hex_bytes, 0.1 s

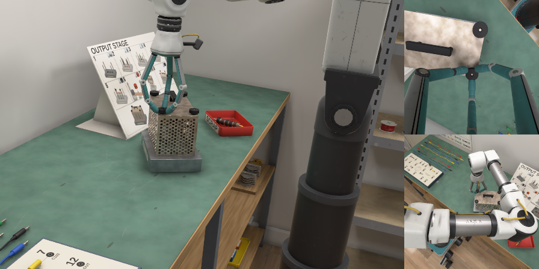R -65 387 1173, 0 100 0, -13 0 -99, 18, tips 0 -15 197, 14 5 198, -15 9 198. Base. Camera 560, 3 36 93, 100 -9 0

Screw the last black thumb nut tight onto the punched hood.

7FE80080D7FF801936FAE8007A282689483084176284B859800800800
